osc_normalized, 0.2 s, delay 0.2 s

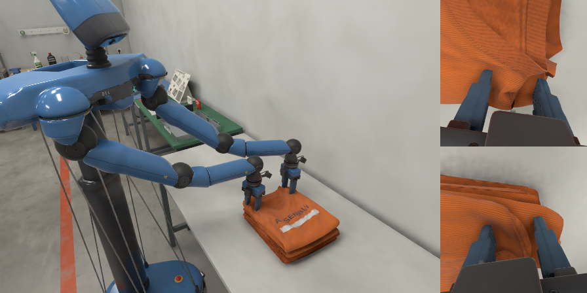R 514 215 82, -3 3 -100, -91 41 5, 46. L 653 376 87, -2 -8 -100, -69 72 -4, 49. Base. Camera 742 -741 902, -32 83 -46, 94 34 -5

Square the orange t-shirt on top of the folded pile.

[-0.012, 0.004, 0.000, -0.002, 0.010, 0.000, 0.45, -0.005, 0.003, -0.002, 0.000, -0.005, 0.000, 0.38, 0.000, 0.000, 0.000]
